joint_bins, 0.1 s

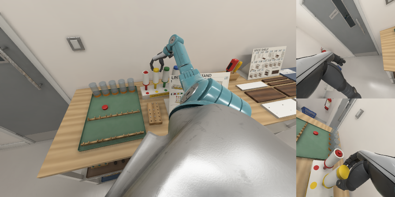R joints 24 59 34 61 61 -91 -46, 381 -679 235, -1 3 -100, 99 11 0, 44, tips 15 18 124, 22 78 125, 4 76 124. L joints 104 56 -50 98 78 -109 35, 458 335 529, 0 0 -100, -100 0 0, 96, tips 15 12 123, 21 -106 124, 4 -106 125. Torso joints 420. Base. Head -58 46. Camera 78 -68 618, 37 -59 -72, -85 -53 0

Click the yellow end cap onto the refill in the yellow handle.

128 128 128 128 128 128 128 150 128 128 128 128 128 128 128 129 128 128 128 128 128 128 128 128 255 128 128 128 128 128 128 128 128 128 128 128 128 128 128 128
